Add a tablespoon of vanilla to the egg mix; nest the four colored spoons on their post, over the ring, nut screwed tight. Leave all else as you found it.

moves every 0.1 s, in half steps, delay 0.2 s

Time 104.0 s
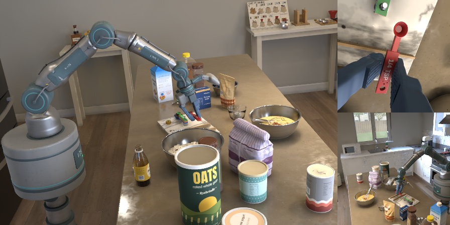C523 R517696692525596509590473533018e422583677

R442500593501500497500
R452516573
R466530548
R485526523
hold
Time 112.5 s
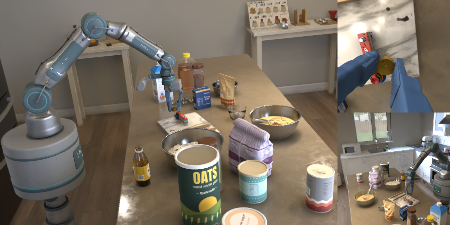C523 R490693712499600500401499511025e413574690

R525520493
R506514498
R499504498499500498500
hold
hold
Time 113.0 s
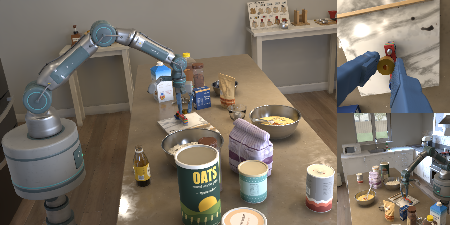C523 R501697710499600500401499511025e421584689

R496498489
R496498478
R496500476
R498502482
hold
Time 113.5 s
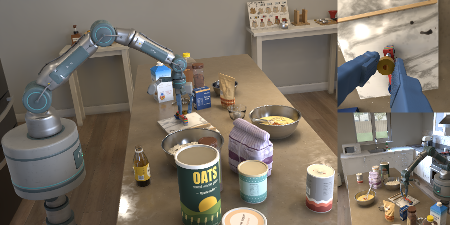C523 R500697707499600500401499511025e421583689

hold
hold
hold
R497498499
hold
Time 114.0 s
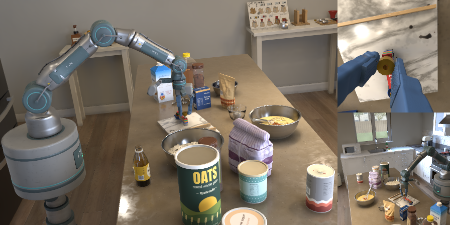C523 R500698706499600500401499511025e421583688

R496498499
hold
hold
hold
R499502496
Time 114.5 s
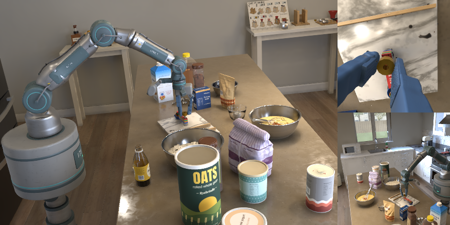C523 R500698706499600500401499511025e421583688

R499506496
R499510496
R497512499
hold
hold
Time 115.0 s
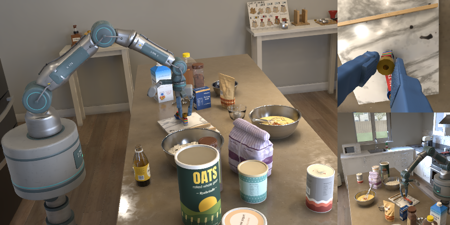C523 R500700706499600500401499511025e421584688

R499500503499546498500
R501498508499590498500
R503498509502610499500
R505498507502610499500
R506498506502610499500
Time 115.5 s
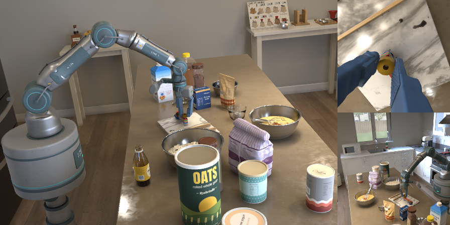C523 R500700707499600499414500551025e422585688

R508498504501612497500
R509498501501612497500
R508498499502610499500
R508498497502610499500
R508498493501610497500
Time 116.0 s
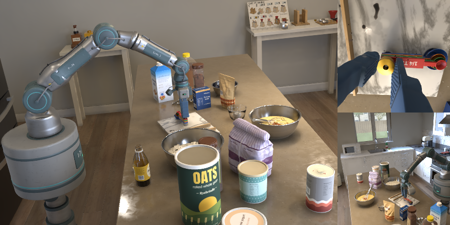C523 R503700709499600500499500600025e423587689

R505498492501612497500
R505498490502612499500
R502498489502610499500
R500498487500610500500
R498498488500610500500
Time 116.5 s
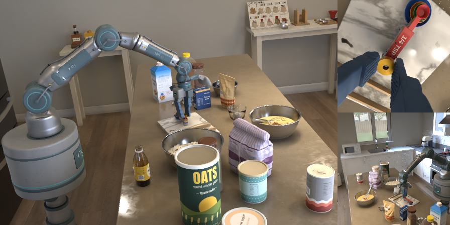C523 R506700707500600500585500553025e425589688

R495498487500610500500
R493498488500612500500
R491498488500612500500
R490498489501610502500
R488498491501602502510
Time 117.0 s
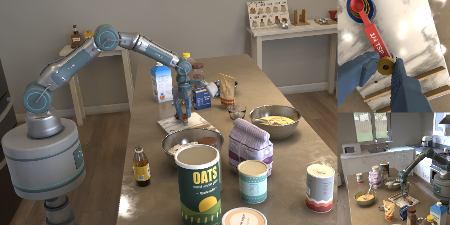C523 R506700704500600500589500454025e424588687

R492498495501566502509
hold
hold
hold
hold
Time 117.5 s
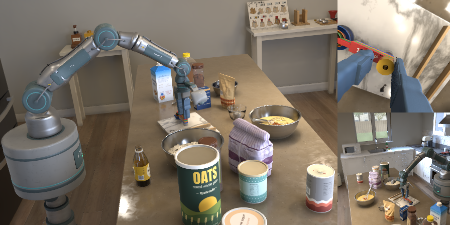C523 R505701703500600500548500412034e424587686

R499496498500486500500
R503496497500468500500
R507496502499434498500
R508498505499404498500
R506498511500388500500
